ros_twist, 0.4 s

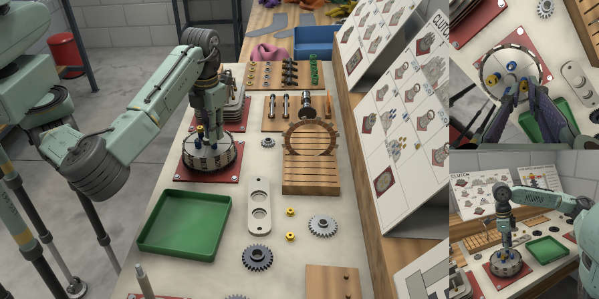R 620 77 116, 0 0 -100, 83 -56 0, 16. Base. Camera 832 -716 691, -18 77 -61, 98 16 -9

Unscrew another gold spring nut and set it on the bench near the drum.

twist: {linear: {x: 0.000, y: 0.000, z: 0.001}, angular: {x: 0.00, y: 0.00, z: -2.12}}
gripper: {position: 0.031}
cmd_vel: {linear: {x: 0.000, y: 0.000}, angular: {z: 0.000}}
